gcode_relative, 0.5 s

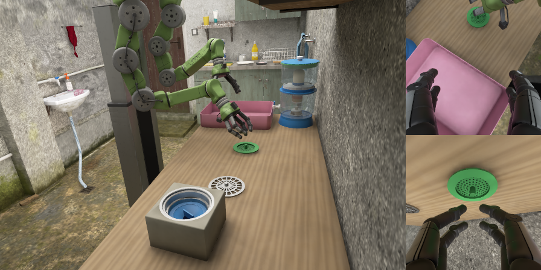R 489 -114 79, 64 -29 -71, 42 91 0, 22, tips 18 -19 147, 18 19 147, -18 19 147, -18 -19 146. L 343 152 188, 24 -35 -91, -85 -53 -2, 126, tips 18 74 147, 18 -74 147, -18 -74 147, -18 74 147. Base. Camera 659 -1187 529, -30 87 -38, 95 29 -7

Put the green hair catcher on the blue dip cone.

T1 G91 G1 X13.9 Y-6.4 Z-39.1 A0.0 B0.1 C0.4 S22.2
